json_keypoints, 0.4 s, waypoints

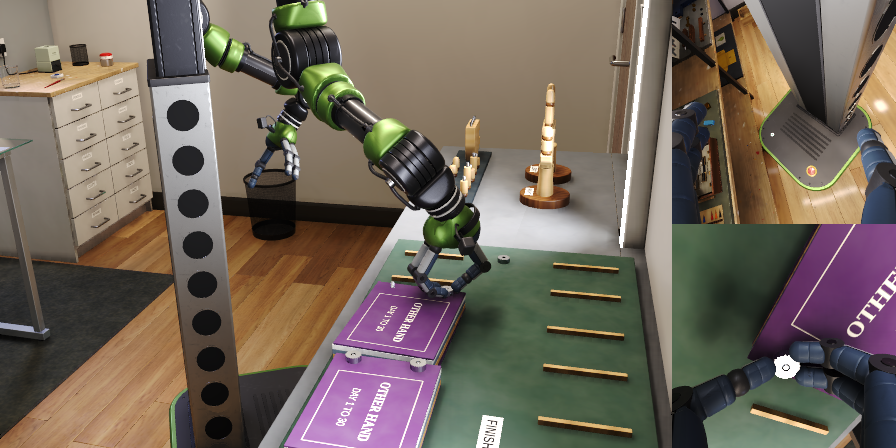R 254 -602 48, -5 0 -100, -100 -3 5, 12, tips 0 -15 128, 12 13 130, -12 16 131. L 79 133 35, -36 -61 -70, -58 74 -35, 126, tips 0 75 145, 12 -74 147, -12 -74 147. Base. Camera -147 -1640 612, 20 91 -37, 97 -23 -4
{"right": {"points": [259.7, -601.9, 167.5, 270.0, -601.1, 46.9, 238.1, -602.0, 48.4], "thumb": [0.0, -14.9, 127.9], "index": [11.5, 12.6, 129.7], "middle": [-11.5, 15.5, 130.6]}, "left": {"points": [122.4, 207.0, 119.4, 36.9, 187.2, 9.7, 121.3, 79.4, 60.7], "thumb": [0.0, 75.2, 145.4], "index": [11.5, -74.1, 146.5], "middle": [-11.5, -74.1, 146.5]}, "base": [0.0, 0.0, 0.000]}

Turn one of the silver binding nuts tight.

{"right": {"points": [257.9, -601.4, 165.7, 261.8, -601.8, 45.4, 242.8, -595.8, 46.4], "thumb": [0.0, -5.6, 123.3], "index": [11.5, 4.6, 124.3], "middle": [-11.5, 5.3, 125.5]}, "left": {"points": [122.3, 207.4, 119.3, 36.8, 187.4, 9.6, 121.2, 79.7, 60.7]}, "base": [-0.2, 0.0, 0.000]}
